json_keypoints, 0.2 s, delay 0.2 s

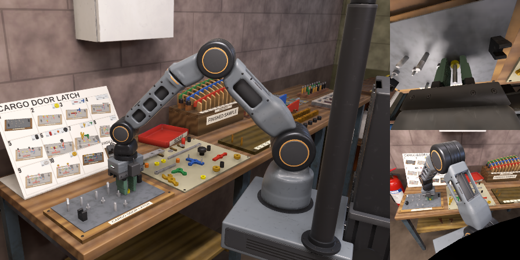R 516 140 26, 0 0 -100, -26 -97 0, 23. Base. Camera -83 941 562, 40 -86 -33, -90 -43 3
{"arm": {"points": [515.6, 139.5, 145.8, 521.5, 160.3, 25.9, 510.4, 119.0, 25.8]}, "base": [0.0, 0.0, 0.000]}

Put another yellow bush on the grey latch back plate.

{"arm": {"points": [514.7, 137.2, 189.7, 520.6, 158.0, 69.7, 509.5, 116.7, 69.6]}}
